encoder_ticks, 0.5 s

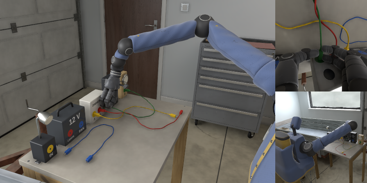R joints 116 33 -123 86 -53 30 56, 912 -160 47, 7 33 -94, -8 94 33, 6, tips 0 -17 159, 15 10 159, -15 13 160. Torso joints 472. Base. Camera 254 779 667, 41 -81 -42, -89 -46 2
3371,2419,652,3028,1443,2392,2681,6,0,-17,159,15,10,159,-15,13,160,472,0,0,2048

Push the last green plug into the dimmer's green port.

3374,2421,653,3030,1440,2394,2682,27,0,-26,159,15,24,160,-15,28,160,473,0,0,2048
